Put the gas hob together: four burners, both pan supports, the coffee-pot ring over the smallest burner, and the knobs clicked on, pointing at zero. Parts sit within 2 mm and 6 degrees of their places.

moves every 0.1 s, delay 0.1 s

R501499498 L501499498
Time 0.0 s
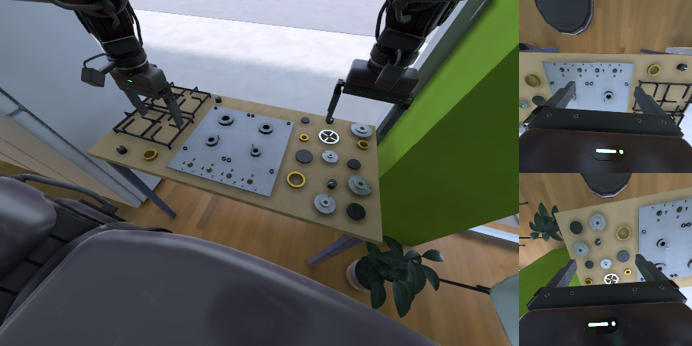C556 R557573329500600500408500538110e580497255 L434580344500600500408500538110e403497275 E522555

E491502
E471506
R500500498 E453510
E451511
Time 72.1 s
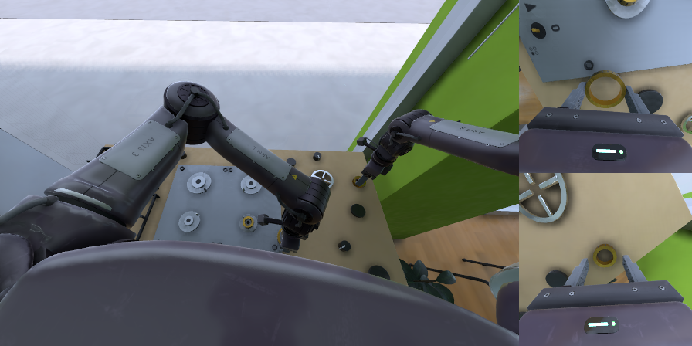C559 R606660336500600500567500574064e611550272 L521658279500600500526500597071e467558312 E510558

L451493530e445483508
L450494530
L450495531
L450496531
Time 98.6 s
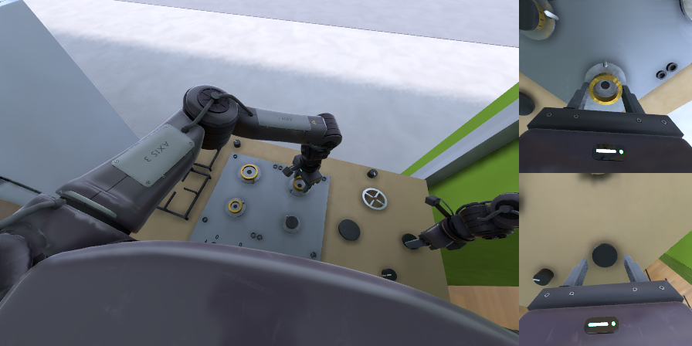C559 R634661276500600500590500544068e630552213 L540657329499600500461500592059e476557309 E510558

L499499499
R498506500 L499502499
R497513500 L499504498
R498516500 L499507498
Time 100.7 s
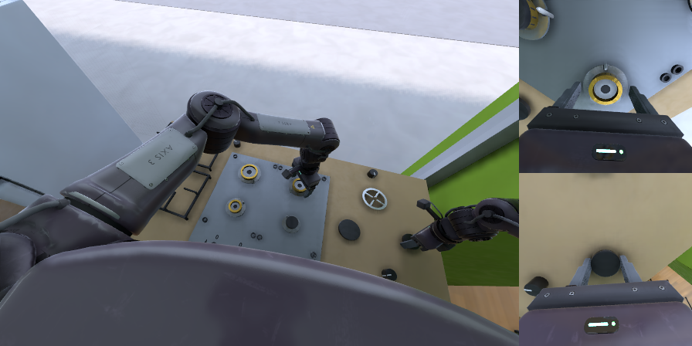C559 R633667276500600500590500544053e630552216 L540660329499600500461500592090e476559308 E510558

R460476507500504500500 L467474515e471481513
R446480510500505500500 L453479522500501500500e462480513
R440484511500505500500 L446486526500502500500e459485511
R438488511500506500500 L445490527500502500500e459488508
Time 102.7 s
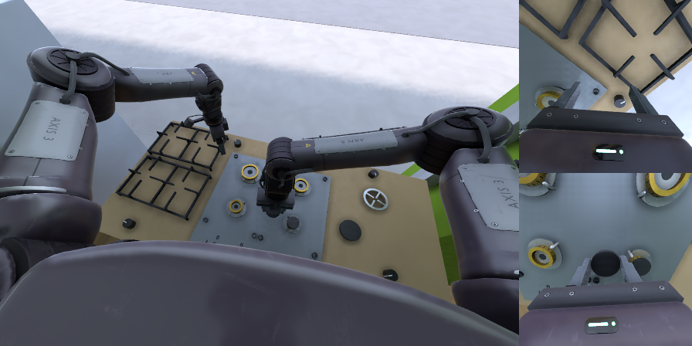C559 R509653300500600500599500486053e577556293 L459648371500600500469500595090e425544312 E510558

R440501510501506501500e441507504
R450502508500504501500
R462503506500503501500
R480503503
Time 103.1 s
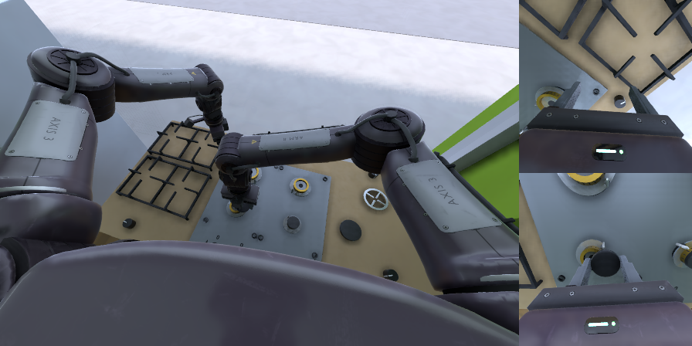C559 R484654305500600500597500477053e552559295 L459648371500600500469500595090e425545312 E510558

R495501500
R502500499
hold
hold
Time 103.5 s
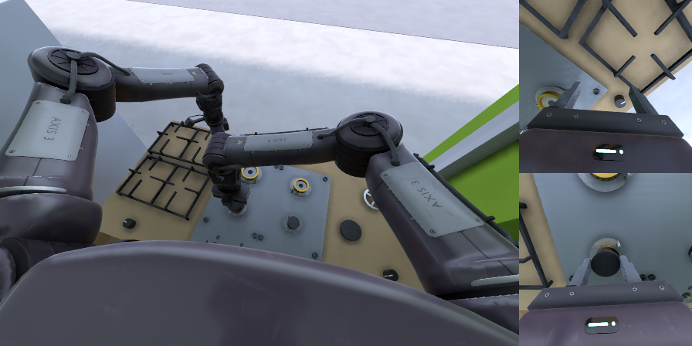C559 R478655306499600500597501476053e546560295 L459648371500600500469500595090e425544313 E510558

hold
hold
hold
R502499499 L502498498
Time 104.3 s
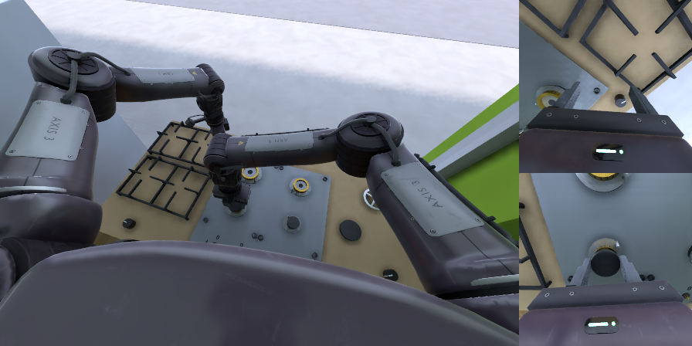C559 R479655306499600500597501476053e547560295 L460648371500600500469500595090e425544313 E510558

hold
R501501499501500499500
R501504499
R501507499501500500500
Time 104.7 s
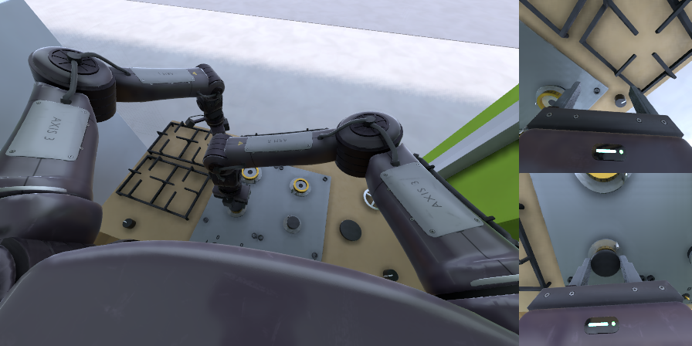C559 R479656306500600501597500476053e546560295 L460648371500600500469500595090e426545313 E510558

R501508499
R501505499
R501502498
hold
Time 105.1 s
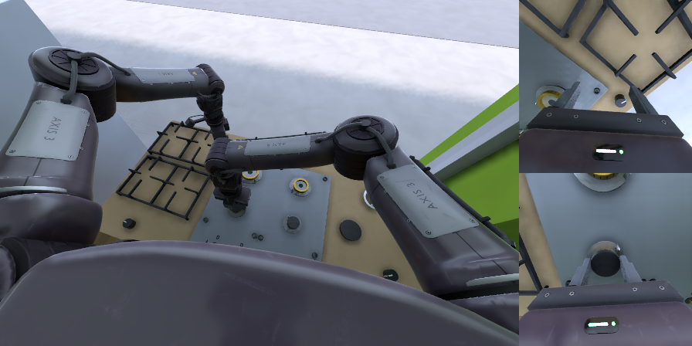C559 R479659306500600501597500476053e546562294 L460648371500600500469500595090e426545313 E510558

hold
R501500498500500500525
hold
hold
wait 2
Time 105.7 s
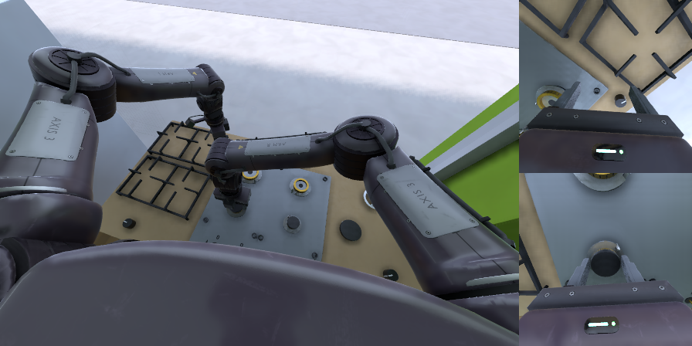C559 R479659306500600501597500476065e546562294 L460648371500600500469500595090e426545313 E510558

hold
hold
hold
R500495499
R500486499
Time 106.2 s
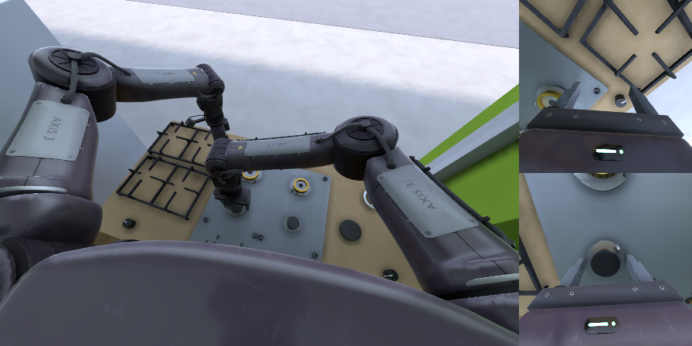C559 R479659306500600501597500476078e546562294 L460648371500600500469500595090e426545313 E510558

R511480496
R528479490e527482505
R544483484e541477504 L506498494
R555488480e550484500 L516498487
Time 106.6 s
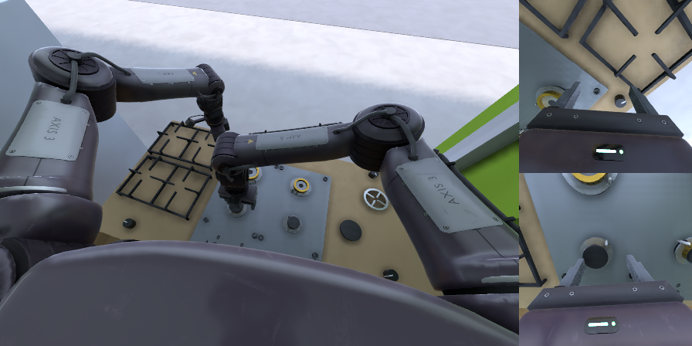C559 R487651303500600501597500476078e553557296 L460648370500600500469500595090e426545313 E510558

R558492479e554490495 L528499478
R559494478 L540500469
R559495478 L548499463
R558496478 L550499460
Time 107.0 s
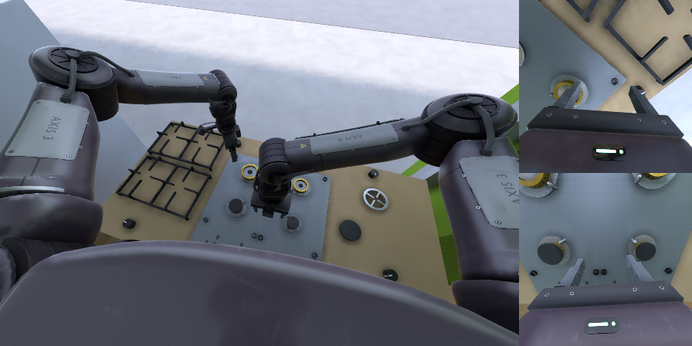C559 R512648295500600502597501476078e577551293 L474648360500600500469500595090e426544313 E510558

R558496478 L551500459e523503505
R559497479 L551500459e530503505
R559498478 L552500460e531505505
R558498479 L551500460e534505504
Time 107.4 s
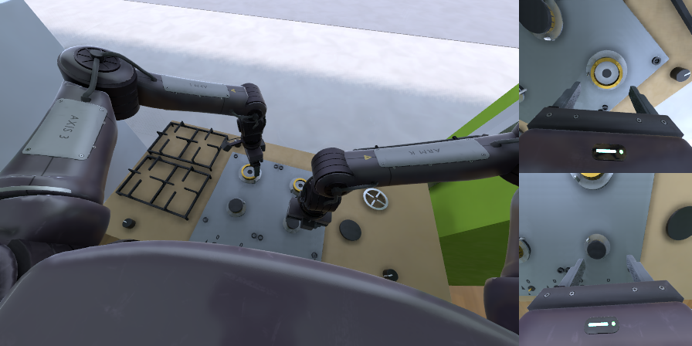C559 R537646286500600501597501476078e601548281 L496648343500600500469500595090e434545315 E510558

R558499479499501499500 L551500460
R558499479 L551501460
R558499478 L550501460
R558499478 L550501460
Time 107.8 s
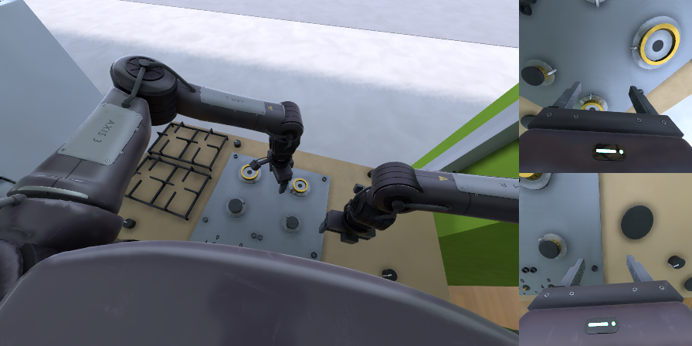C559 R563646277500600501597500476078e623547255 L519649326500600500469500595090e450549316 E510558

R557500478 L546502463e547507491
R556501479 L541502467
R552502481 L531502475
R546502483 L521503483
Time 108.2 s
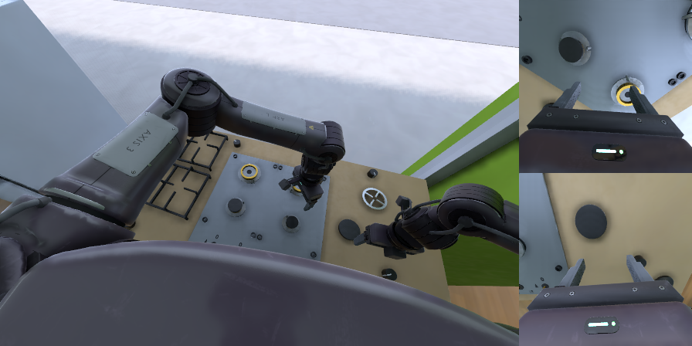C559 R588647268500600501597501475078e630551218 L539650311500600500469500595090e469552313 E510558

R536502486 L511502490
R524502491e494500481
R513502495e498496492
Re500498497
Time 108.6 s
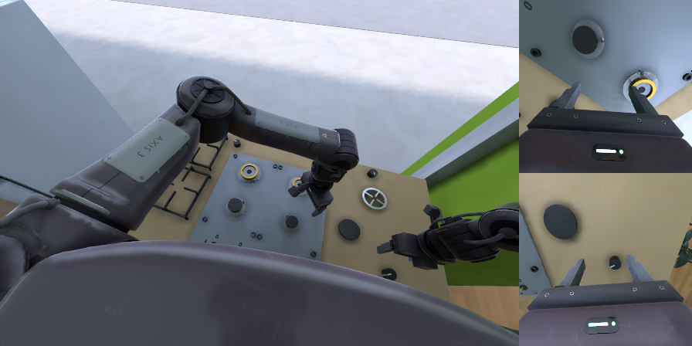C559 R602648263500600500597500475078e627553199 L543651307500600500469500595090e475554310 E510558

hold
R499499499
hold
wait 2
R497499501 L498500500
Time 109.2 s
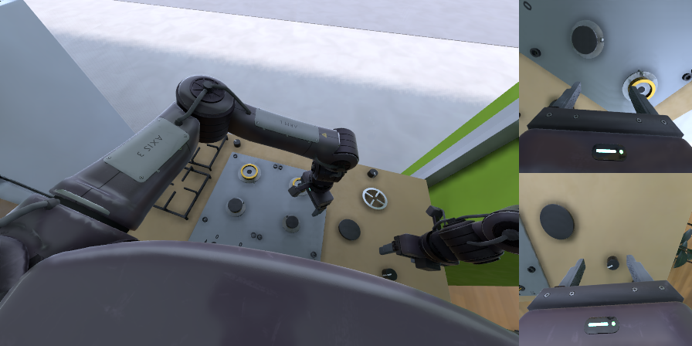C559 R603648263500600500597500475078e626553198 L544651307500600500469500595090e475554310 E510558

L497500500
hold
hold
hold
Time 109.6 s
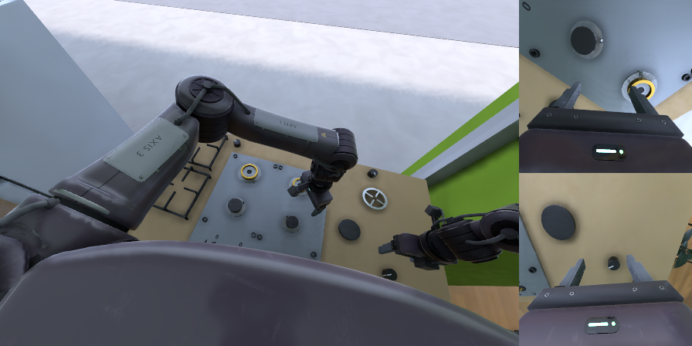C559 R603648263500600500597500475078e627553198 L543651307500600500469500595090e475554310 E510558

B500500498
B501499487
B503498471
B505496455
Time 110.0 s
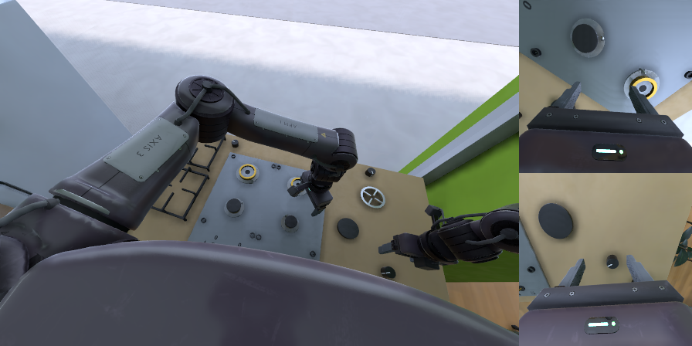C559 R603648263500600500597500475078e627553200 L543651307500600500469500595090e474554310 E510558

B507495444
B508494437
B508494434
B507495435
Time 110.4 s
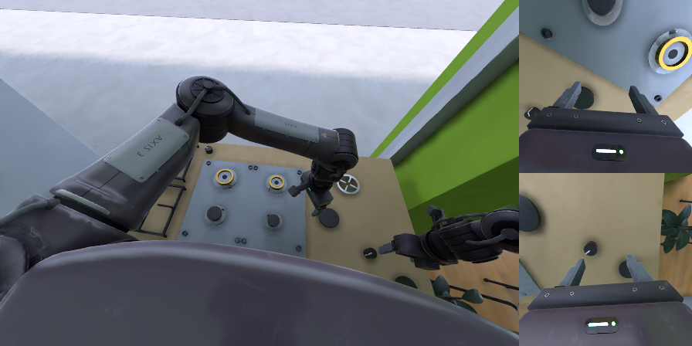C559 R603648263500600500597500475078e627553201 L543651307500600500469500595090e472554309 E510558

B506495442
B505496452
B504497466
B502499483
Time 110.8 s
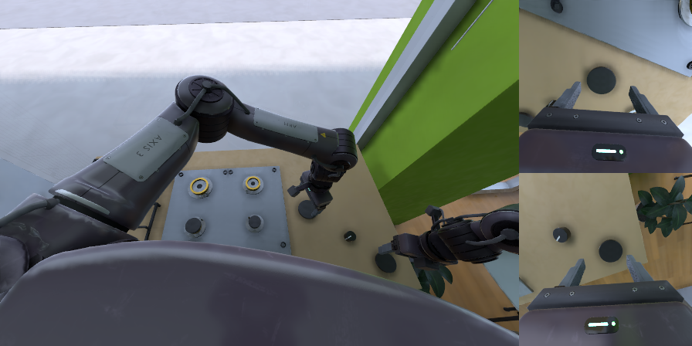C559 R602648263500600501597500475078e626553200 L543651307500600500469500595090e473554310 E510558

R498499500
hold
hold
hold
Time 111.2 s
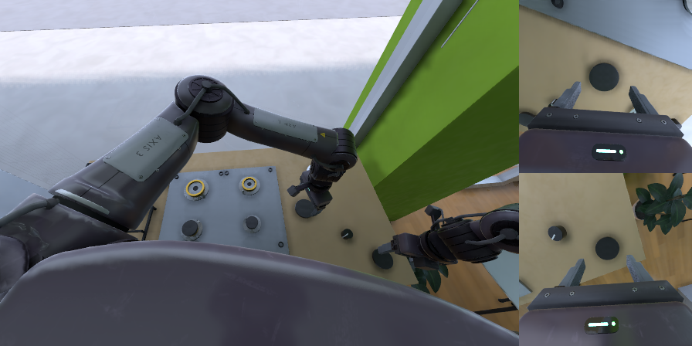C559 R603648263500600501597500475078e627553198 L543651307500600500469500595090e475554310 E510558

hold
L500511498
L500524498
L500530498
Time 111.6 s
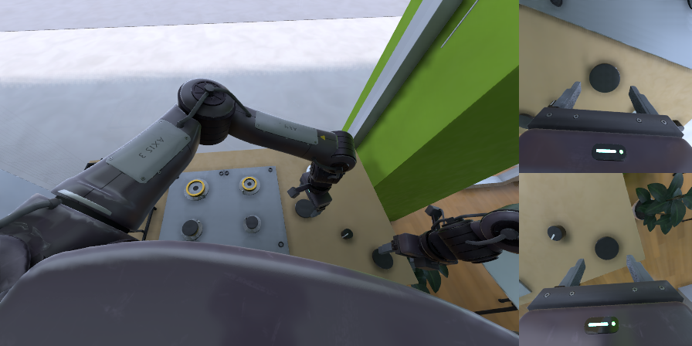C559 R603648263500600500597500475078e627553199 L543654307500600500469500595090e475555310 E510558

L500530499
L499524499
L499517498
L499508499
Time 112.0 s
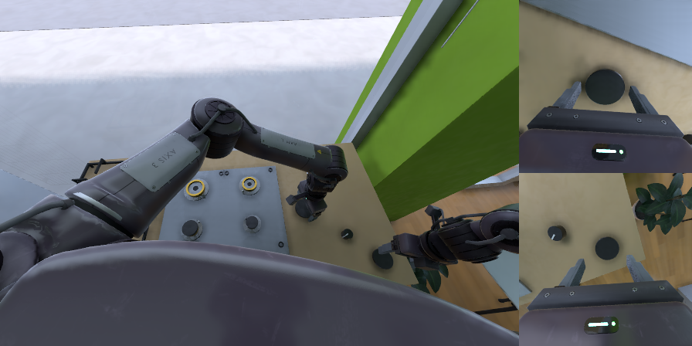C559 R603648263500600500597500475078e627553198 L544666307500600500469500595090e478562308 E510558

L499502500
hold
hold
L498499499500500500480
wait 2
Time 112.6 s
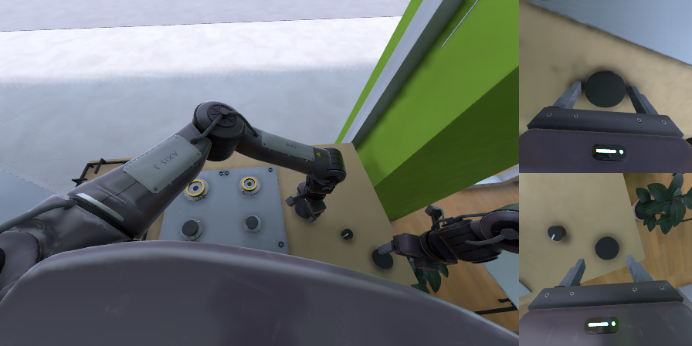C559 R603648263500600500597500475078e627553198 L544668307500600500469500595090e478564307 E510558

hold
L499499499
hold
R499500499 L499498499
R500506499 L498491499
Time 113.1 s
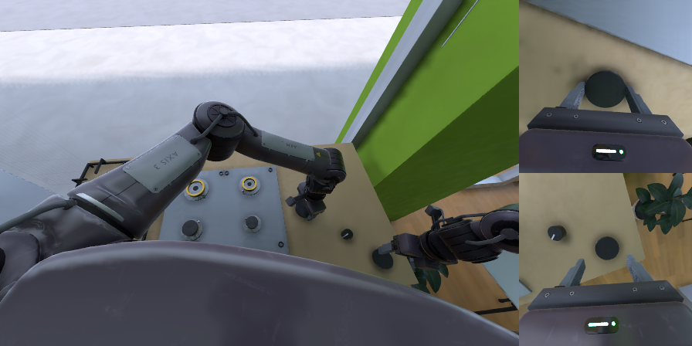C559 R603648263500600500597500475078e627553198 L544668307500600500469500595075e478564307 E510558

R501514498 L494483500
R501520497 L480479503e482483511
R501523497500499500500 L463478506500501500500
R500520497 L449481508500502500500
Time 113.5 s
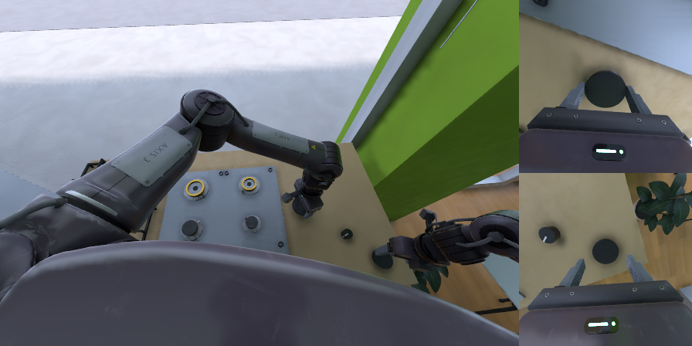C559 R603655263500600500597500476078e627552200 L537661308500600500469500595075e473560310 E510558

R499513499500500500500 L442486509500503500500
R499506499 L441490509500503500500e448487509
Re500501501 L441492509500503500500e449486505
L441493509500503500500e448487501
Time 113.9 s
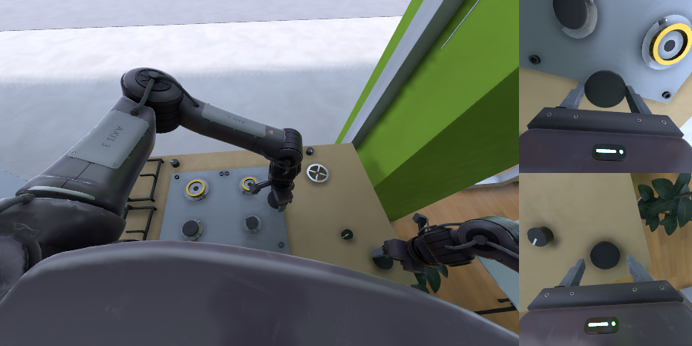C559 R604661262500600500597500476078e629552204 L513656312500600500473500596075e451554316 E510558

L441493508500503501500e448490495
L440494509500503501500e449488491
L440496509500504500500
L440497510500504500500
